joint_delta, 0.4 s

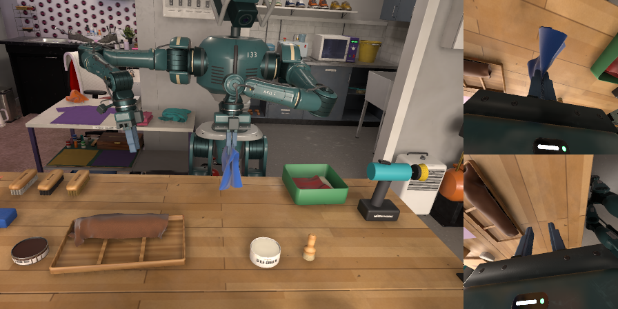R joints 102 79 -107 118 92 -71 -52, 406 -322 172, 17 18 -97, -99 0 -17, 30. L joints 79 12 -78 99 72 -101 89, 430 -11 183, 15 2 -99, -10 100 0, 3. Torso joints 496. Base. Camera 1352 -60 604, -90 5 -43, 3 100 6

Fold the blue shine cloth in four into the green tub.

R500500500500500501500500 L527549481544534518499497 B500500500
